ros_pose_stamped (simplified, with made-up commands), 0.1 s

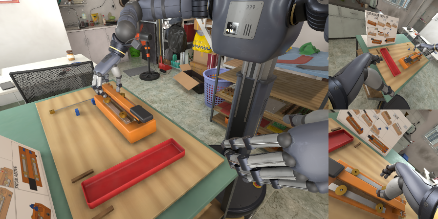R 557 -224 147, 0 1 -100, 100 -1 0, 42, tips 15 18 124, 24 75 125, 6 76 125, -10 40 65, -21 39 59. L 517 297 255, -36 -74 -57, -93 31 18, 96, tips 15 12 123, 21 -106 124, 4 -106 125, -13 -107 122, -28 -104 102. Base. Camera 766 371 441, -51 -67 -54, -78 63 -3
right_pose: {position: {x: 0.5571, y: -0.2240, z: 0.1470}, orientation: {x: -0.711, y: -0.703, z: -0.002, w: 0.002}}
right_gripper: {position: 0.0423}
right_thumb: {thumb_x: 0.0151, thumb_y: 0.0181, thumb_z: 0.1240}
right_index: {index_x: 0.0236, index_y: 0.0751, index_z: 0.1250}
right_middle: {middle_x: 0.0062, middle_y: 0.0757, middle_z: 0.1246}
right_ring: {ring_x: -0.0099, ring_y: 0.0402, ring_z: 0.0655}
right_little: {little_x: -0.0214, little_y: 0.0391, little_z: 0.0590}
left_pose: {position: {x: 0.5166, y: 0.2973, z: 0.2554}, orientation: {x: 0.552, y: -0.692, z: 0.202, w: 0.419}}
left_gripper: {position: 0.0960}
left_thumb: {thumb_x: 0.0150, thumb_y: 0.0120, thumb_z: 0.1231}
left_index: {index_x: 0.0211, index_y: -0.1057, index_z: 0.1242}
left_middle: {middle_x: 0.0040, middle_y: -0.1062, middle_z: 0.1253}
left_ring: {ring_x: -0.0125, ring_y: -0.1069, ring_z: 0.1215}
left_little: {little_x: -0.0281, little_y: -0.1044, little_z: 0.1022}
base: {forward: 0.0000, left: 0.0000, turn_left: 0.000}

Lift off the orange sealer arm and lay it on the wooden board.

right_pose: {position: {x: 0.5345, y: -0.1900, z: 0.1478}, orientation: {x: -0.711, y: -0.704, z: 0.000, w: 0.005}}
right_gripper: {position: 0.0419}
right_thumb: {thumb_x: 0.0151, thumb_y: 0.0171, thumb_z: 0.1240}
right_index: {index_x: 0.0236, index_y: 0.0761, index_z: 0.1250}
right_middle: {middle_x: 0.0062, middle_y: 0.0767, middle_z: 0.1246}
right_ring: {ring_x: -0.0099, ring_y: 0.0402, ring_z: 0.0664}
right_little: {little_x: -0.0214, little_y: 0.0391, little_z: 0.0600}
left_pose: {position: {x: 0.5168, y: 0.2973, z: 0.2555}, orientation: {x: 0.552, y: -0.692, z: 0.202, w: 0.419}}
